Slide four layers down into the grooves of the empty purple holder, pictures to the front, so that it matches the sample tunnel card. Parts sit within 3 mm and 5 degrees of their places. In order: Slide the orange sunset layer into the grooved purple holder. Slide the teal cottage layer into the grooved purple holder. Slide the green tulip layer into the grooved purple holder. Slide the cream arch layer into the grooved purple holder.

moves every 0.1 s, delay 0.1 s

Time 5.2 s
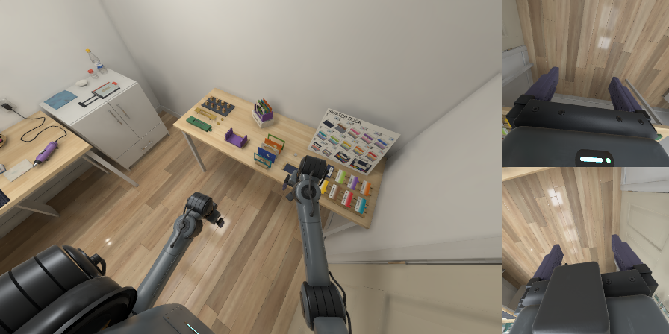C560 R548668314500600500586500448094e546636227 L457696294500600500414500551094e420648212 E531560

hold
B500501498
B499503491
B498507482
B497511474
B497514466
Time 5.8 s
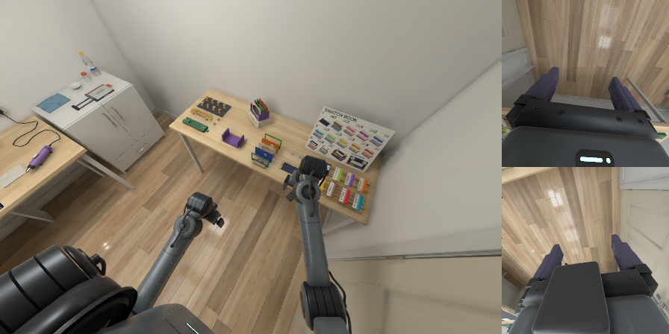C560 R549668314500600500586500448094e546636227 L458696294500600500414500551094e420648212 E531560

B496517458
B495520450
B495523444
B495525438
B494527433
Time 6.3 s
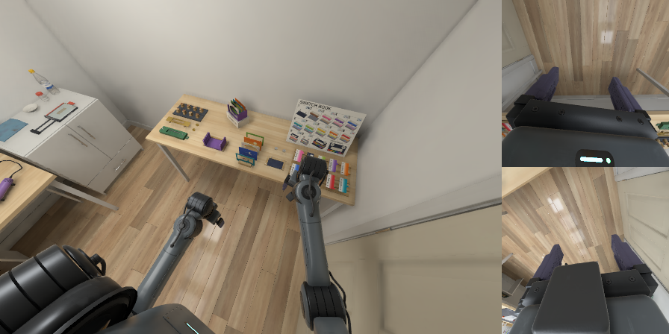C560 R548668314500600500586500448094e547636228 L457696294500600500414500551094e421648210 E531560

B494529429
B494530425
B494531422
B493532421
B493532420
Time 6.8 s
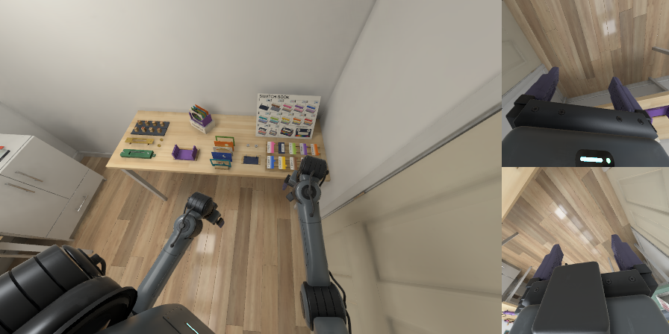C560 R549667314500600500586500448094e547636229 L458696294500600500414500551094e421648210 E531560

B494532421
B494532422
B494531424
B494529427
B494528431
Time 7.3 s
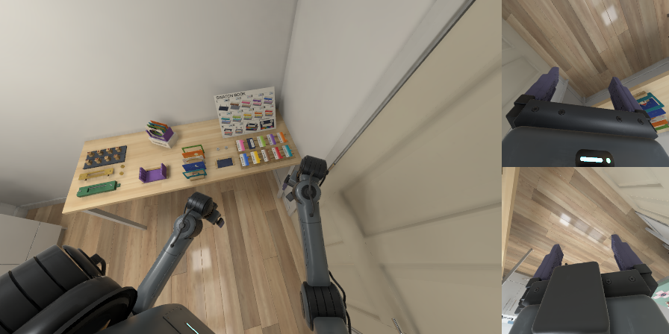C560 R548668314500600500586500448094e547636229 L457696294500600500414500551094e421648210 E531560

B494526436
B495523442
B495520449
B496518455
B497515462
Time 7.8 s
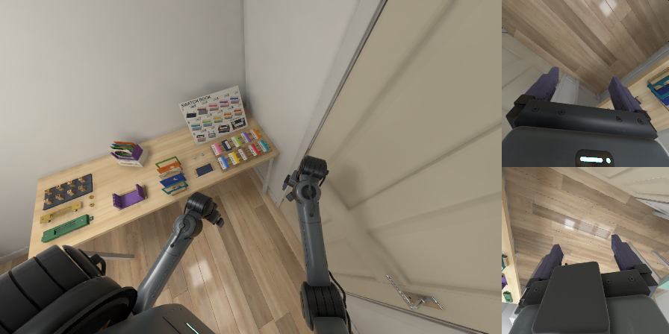C560 R548667314500600500586500448094e546636227 L458696294500600500414500551094e419648212 E531560

B497512471
B497508480
B499505488
hold
hold
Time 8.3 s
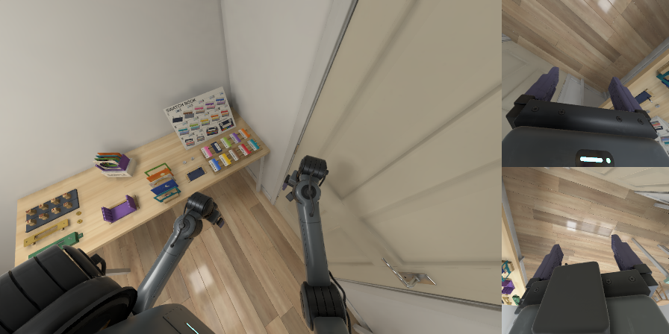C560 R548668314500600500586500448094e546636227 L457696294500600500414500551094e420648212 E531560

hold
hold
hold
E504500
E523499
E554497
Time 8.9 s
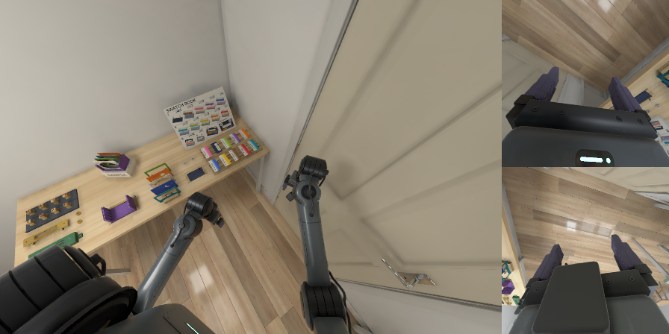C560 R548668314500600500586500448094e546636227 L458696294500600500414500551094e420648212 E532560

E587494
E611493
E620493
E612493
E587495
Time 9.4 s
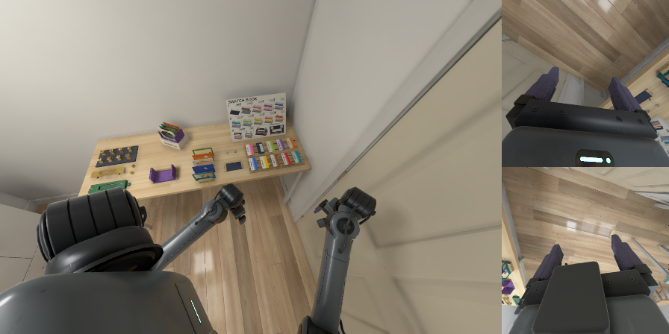C558 R579668284500600500554500416094e539636208 L489696307500600500445500584094e419648249 E558558

E552497
hold
hold
hold
hold
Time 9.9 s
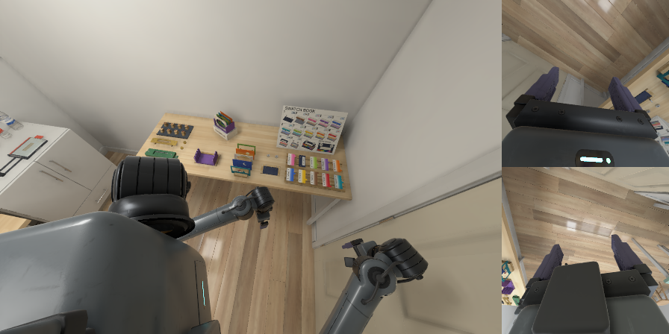C557 R591668258500600500526500403094e530636197 L512697307500600500473500596094e428649273 E575557

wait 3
L501500501
L502501504501501499500
L503503507503502499500
L505504510505503498500
L508504513506504497500
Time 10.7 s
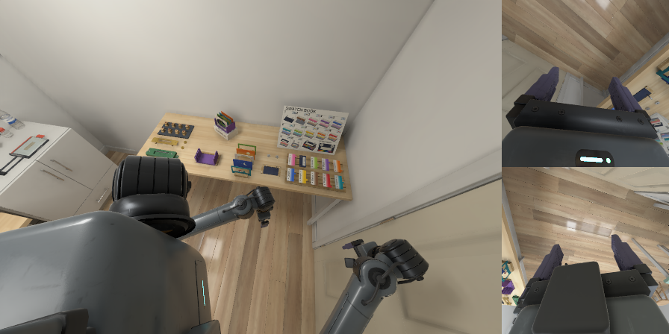C557 R591668258500600500526500403094e530636197 L513698309501600503475497597094e428649275 E575557

L509504516507505497500
L511505519508506496500
L513506522508507495500
L515506523509508494500
L516506525510509494500
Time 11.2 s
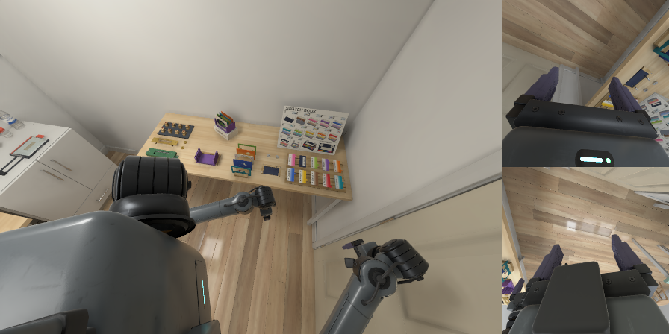C557 R591668258500600500526500403094e530636197 L519701319510598517486485598094e426649286 E575557

L517505526510510494500
L518505526509512493500e498493533
L518506526509513493500e497490537
L517505527508514493500e498488539
L516505526507515494500e499485540
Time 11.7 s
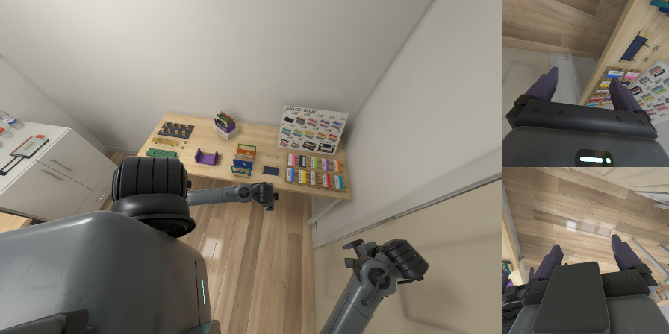C557 R591668258500600500526500403094e530636197 L529704334527591531504467594094e425645306 E575557

L514505526506515494500e500482542
L512505525505516495500e501478543
L508505526503516497500e503475543
L504504527502516498500e504471543
L500503528501516499500e505468542
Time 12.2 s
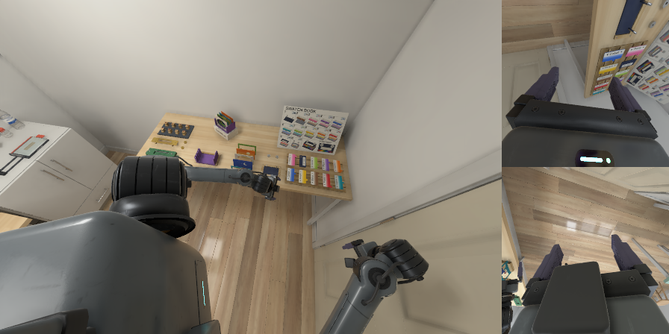C557 R591668258500600500526500403094e530636197 L535707349544585529528457586094e425634329 E575557

L495502529499515501500e507465540
L491499532498514503500e509461538
L486497534497512505500e510458536
L481494537496510506500e511456533
L476489540495507508500e511455529
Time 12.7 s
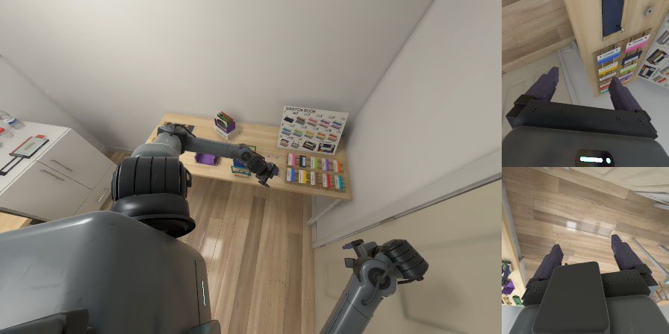C557 R591668258500600500526500403094e530636197 L530707366545588515552461576094e430614351 E575557

L474484542495505509500e514453526
L472479543495502510500e514452522
L470472544495499510500e514452518
L470467543495498511500e515453514
L471461543496496511500
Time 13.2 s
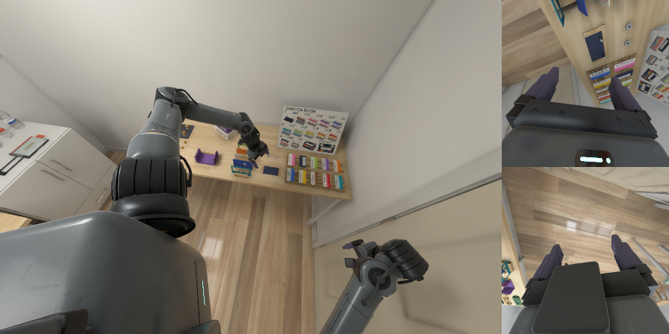C557 R591668258500600500526500403094e530636197 L515695390530595504561478576094e437588365 E575557

L473456541496493510500
L474453537496492510500e512458504
L477450534497491509500e511460500
L480447531498490508500e512460498
L483446526499490507500e512461496
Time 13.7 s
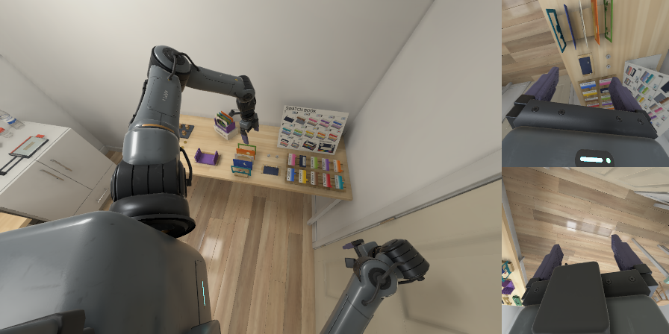C557 R591668258500600500526500403094e530636197 L501668411512599500551494586094e444562368 E575557

L487447522499490506500e512465495
L488450518499490505500e512469494
L491452514499490504500e511472493
L493455512500491503500e510474492
L495460509500492502500e509477492
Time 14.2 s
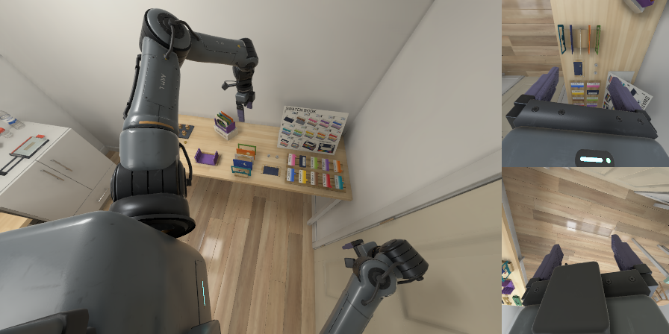C557 R591668258500600500526500403094e530636197 L494640421503600500534500594094e450544365 E575557

L496465507500492502500e508481493
L497470505500493502500e507485494
L498475503500495501500e506486494
L499481502500496500500
L499488501500497500500
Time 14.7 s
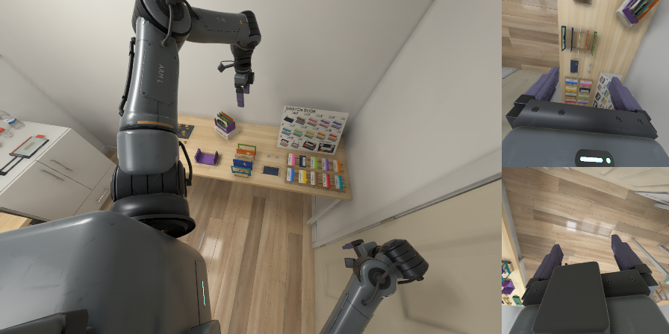C557 R591668258500600500526500403094e530636197 L492623424500600500522500598094e454533361 E575557

L500494500
hold
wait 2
R500501500 L500501500
R500504500e500504500 L500504500e501504500
R500508500e500508500 L500508500e501508500
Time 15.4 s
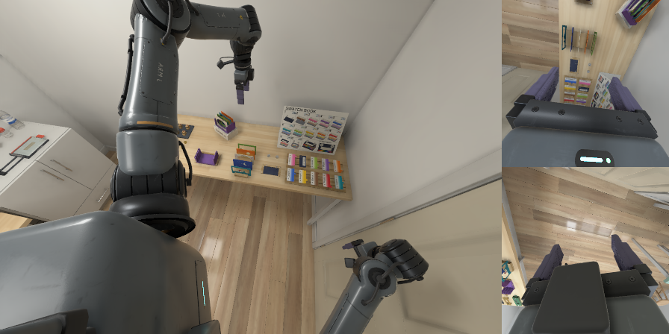C557 R591668258500600500526500403094e530636197 L492621425500600500520500598094e455532360 E575557

R500511500e500512500 L499512500e501511500
R500514500e500515500 L500514500e501514500
R500518500e500518500 L500518500e500518500
R500521500e500520500 L500521500e500521500
R500524500e499521500 L500524500e500523501
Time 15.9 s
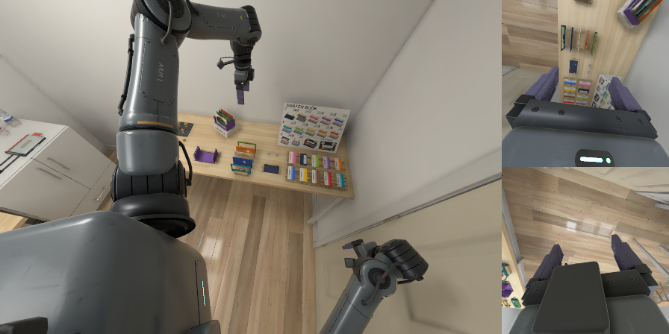C557 R591669258500600500526500403094e530637197 L492621425500600500520500598094e455533360 E575557

R500525500e499521500 L500525500e500523501
R500523500e499521500 L500523500e500522501
R500520500e500521500 L500520500e500521500
R500521500e500521500 L500521500e500521500
R500521500e500521500 L500521500e500521500
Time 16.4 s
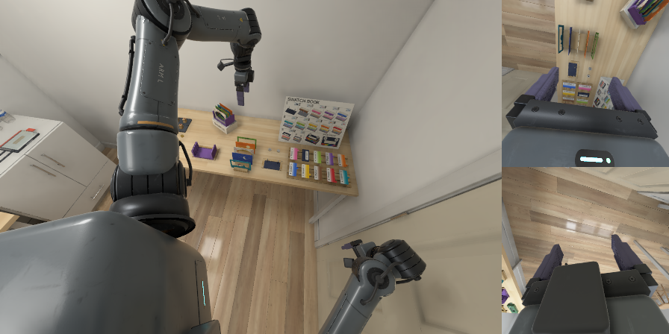C557 R591670258500600500526500403094e529637197 L492622425500600500520500598094e455532361 E575557

R500521500e500521500 L500521500e500521500
R500521500e500521500 L500521500e500521500
R500520500e500521500 L500520500e500520500
R500520500e500521500 L500520500e500520500
R500521500e500521500 L500521500e500521500
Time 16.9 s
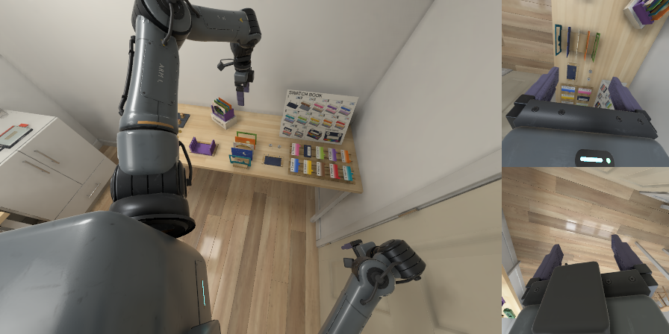C557 R591670258500600500526500403094e529637197 L492622425500600500520500598094e455532360 E575557

R500521500e500521500 L500521500e500521500
R500522500e500521500 L500521500e500521500
R500520500e500521500 L500520500e500521500
R500521500e500521500 L500521500e500521500
R500520500e500521500 L500520500e500521500
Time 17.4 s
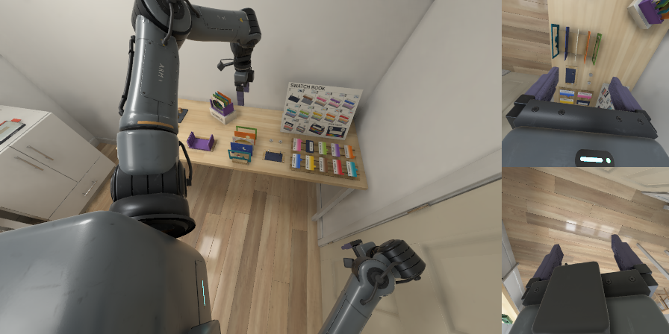C557 R591670258500600500526500403094e529638197 L492622425500600500520500598094e455533360 E575557

R500521500e500521500 L500521500e500521500
R500520500e500520500 L500520500e500520500
R500519500e500520500 L499519500e500519500
R500520500e500520500 L500520500e500520500
R500521500e500520500 L500521500e500521500
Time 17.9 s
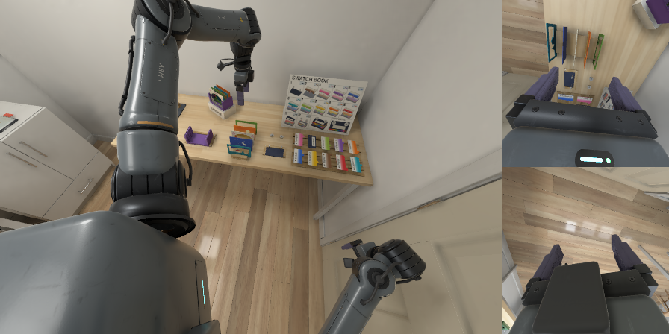C557 R591670258500600500526500403094e529637197 L492622425500600500520500598094e455532360 E575557

R500520500e500520500 L500520500e500520500
R500519500e500520500 L500519500e500520500
R500521500e500520500 L500521500e500521500
R500521500e500520500 L500521500e500520500
R500519499e500520500 L500519500e501519500
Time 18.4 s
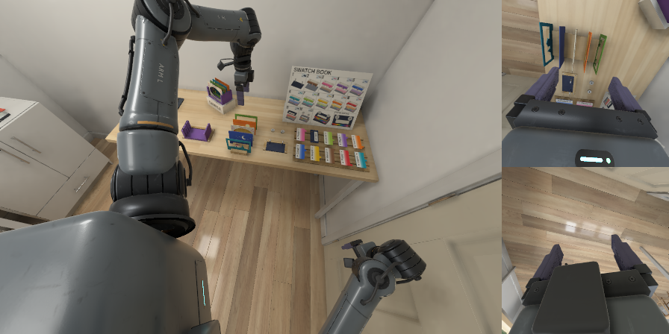C557 R591670258500600500526500403094e529637197 L492622425500600500520500598094e455532361 E575557

R500518500e500520500 L500519500e500519500
R500520500e500520500 L500520500e500520500
R500521500e500520500 L500520500e500520500
R500520500e500520500 L500520500e500520500
R500519500e501520500 L500519500e500520500
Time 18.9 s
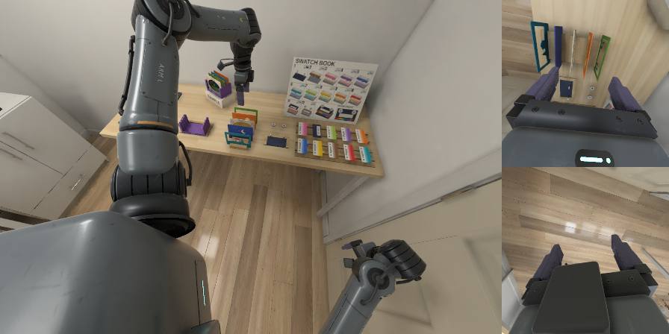C557 R591670258500600500526500403094e529637197 L492622425500600500520500598094e455532360 E575557

R500517500e501520500 L500517500e500519499
R500514500e502519500 L500514500e501517499
R500511500e501514500 L500511500e501513499
R500507500e500508500 L500507500e501508500
hold
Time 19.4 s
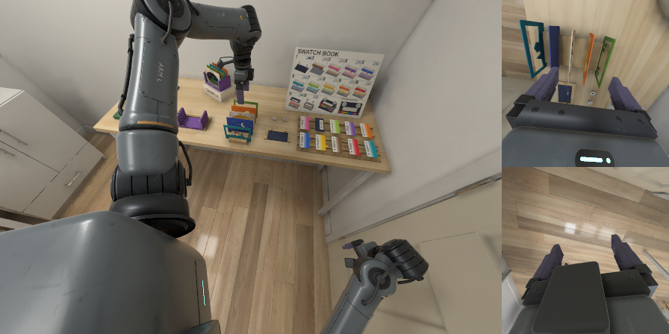C557 R591668258500600500526500403094e530636197 L492620425500600500520500598094e455531360 E575557

hold
R500501500 L500501501500500500460
L499502502500500500460
L499504502500500500460
L499509501
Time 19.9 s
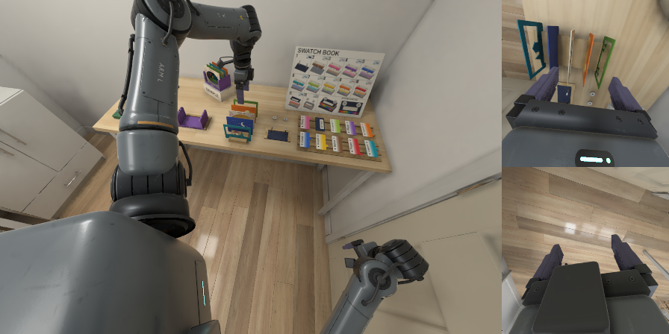C557 R591668258500600500526500403094e530636197 L492621425500600500520500598094e455532360 E575557

L500519500500499500460
L500528500500499500460
L500532500500500500467
L500531500500501500460
L500522500501500500460
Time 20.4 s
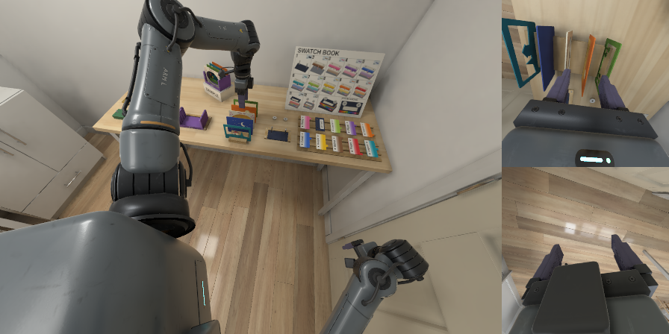C557 R591668258500600500526500403094e530636197 L492632425500600500519500598052e455538363 E575557

L500512500
L500505500500500500500
hold
hold
L500500500500500500488
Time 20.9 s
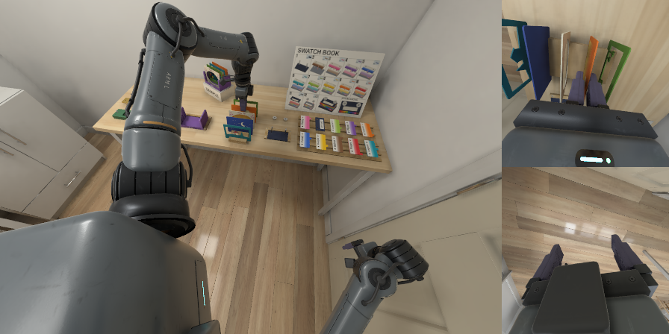C557 R591668258500600500526500403094e530636197 L492639425500600500519500598012e455541364 E575557

L500500500
hold
hold
L500495500
L500487500
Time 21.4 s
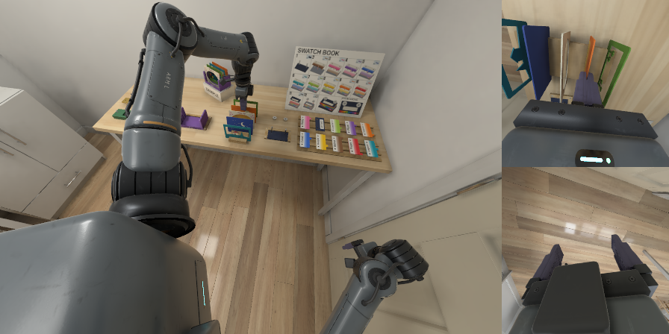C557 R591668258500600500526500403094e530636197 L492639425500600500519500598001e455541364 E575557

L500472501
L499458501
L495450501
L488452501
L470466503
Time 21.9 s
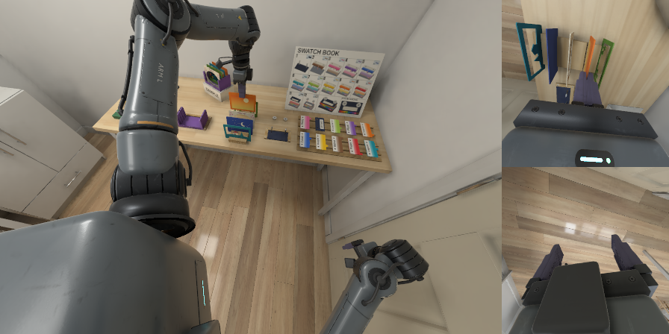C557 R591668258500600500526500403094e529636197 L490618426500600500520500598001e454532360 E575557

L453481504
L443492505
L439497506
L439500506
L439500506500499500500e478498493
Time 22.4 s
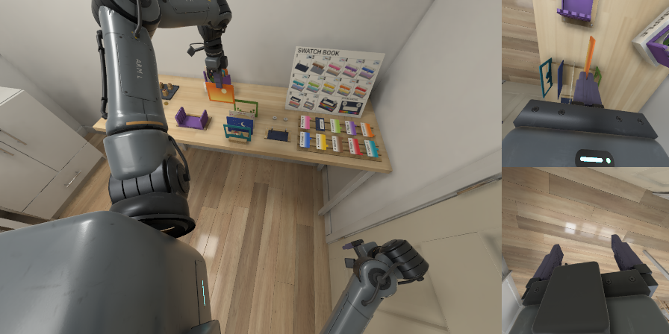C557 R591668258500600500526500403094e530636197 L466611428500600500519500598001e442527356 E575557

L439500506
L440500506
L445503505
L454507504
L472517503
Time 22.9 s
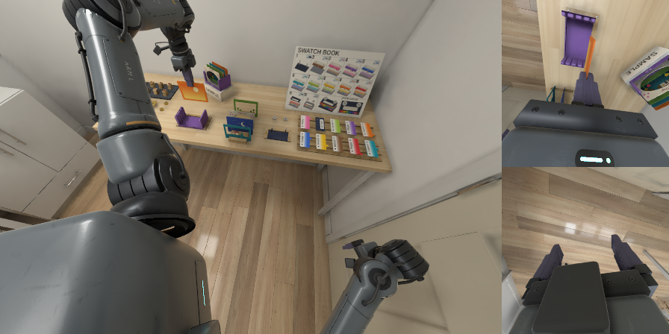C557 R591668258500600500526500403094e530636197 L430611431500600500519500598001e431528354 E575557

L488525502
L497522500
L500514500
L500506501
hold
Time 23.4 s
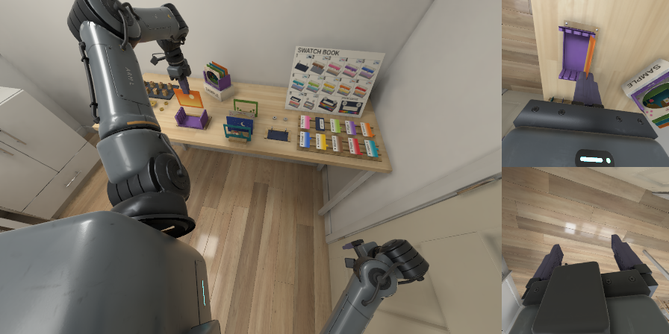C557 R591668258500600500526500403094e530636197 L425621432500600500519500598001e427534355 E575557

hold
L500502499
L500505498500499500500
L500507499
L500508499
L500511500
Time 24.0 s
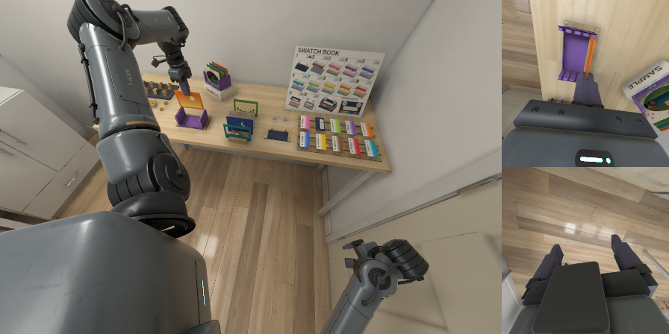C557 R591668258500600500526500403094e530636197 L425623432500600500518500598001e426535356 E575557

L500514500
L500518500
L500522500
L500524500
L500522500
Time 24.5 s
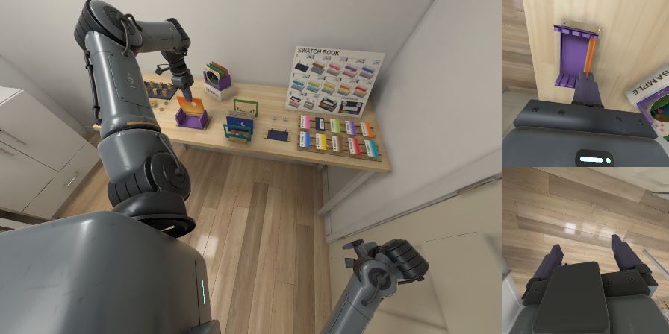C557 R591668258500600500526500403094e530636197 L425632432500600500518500598001e425539357 E575557

L500517500
L500510500
L500505500
hold
hold
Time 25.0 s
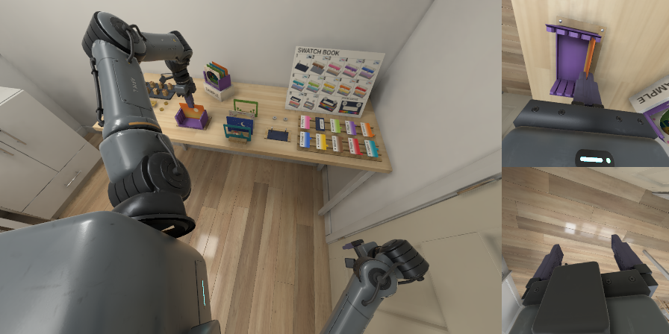C557 R591668258500600500526500403094e530636197 L425640432500600500518500598001e424543358 E575557

hold
L500500500500500500512
hold
hold
hold
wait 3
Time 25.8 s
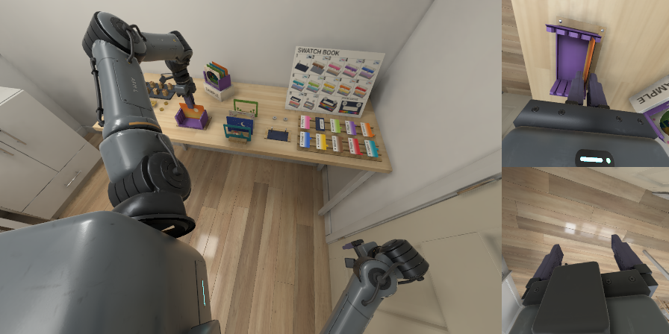C557 R591668258500600500526500403094e530636197 L425640432500600500518500598013e424543358 E575557

hold
L500493500
L500484500500500500515
L502473499
L508466495
L522474486
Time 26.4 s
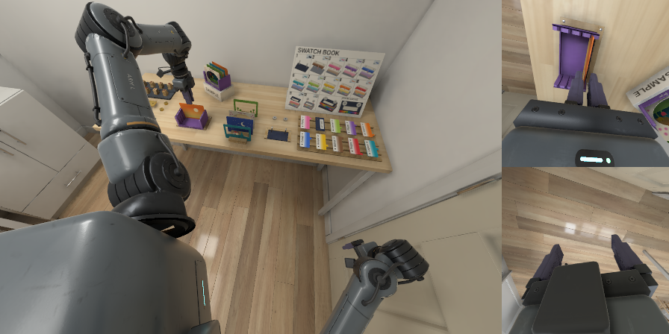C557 R591668258500600500526500403094e530636197 L425633431500600500518500598014e425539357 E575557

L537488476
L547497468
L552499466500501500500
L553500466
L554501465
